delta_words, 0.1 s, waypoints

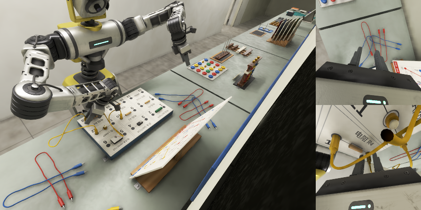R -268 612 538, -52 84 -16, 29 0 -96, 25. L 195 410 818, 45 88 15, 31 0 -95, 37. Base. Camera 1470, 7 67 74, 99 -11 0

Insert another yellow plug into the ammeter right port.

R right 2 up 6 tipaway 0 L right 0 tipaway 1 B500500500
